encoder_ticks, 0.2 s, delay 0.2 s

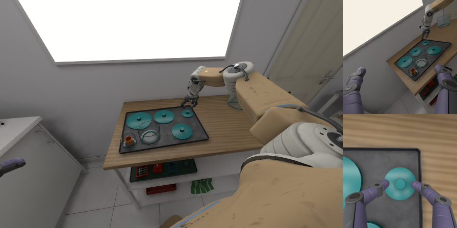R joints 98 47 -124 52 -51 6 -139, 543 -575 974, 36 -20 -91, -49 -87 0, 40, tips 0 -28 146, 0 28 146. L joints 75 55 -25 142 -66 -3 -170, 379 124 1303, 55 -78 -30, -82 -44 -38, 126, tips 0 75 146, 0 -74 147. Torso joints 575. Base. Head -38 39. Camera 85 -54 1457, 61 -49 -63, -62 -78 0
3168,2586,641,2639,1468,2115,464,40,0,-28,146,0,28,146,2896,2676,1759,3663,1292,2017,112,126,0,75,146,0,-74,147,575,0,0,2048,1611,2487

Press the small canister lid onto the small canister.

3157,2587,643,2641,1478,2110,468,39,0,-27,146,0,26,146,2896,2676,1759,3663,1292,2017,112,126,0,75,146,0,-74,147,575,0,0,2048,1611,2487
